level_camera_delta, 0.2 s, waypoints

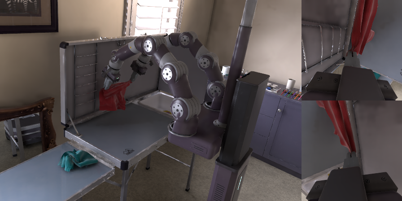R -60 535 1654, -35 91 21, -74 -41 54, 2. L -200 532 1456, -29 91 29, 76 41 -51, 2. Base. Camera 1580, 4 37 93, 99 -11 0

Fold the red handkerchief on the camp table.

R496524504501500502501 L493525504501500501498 B500500500
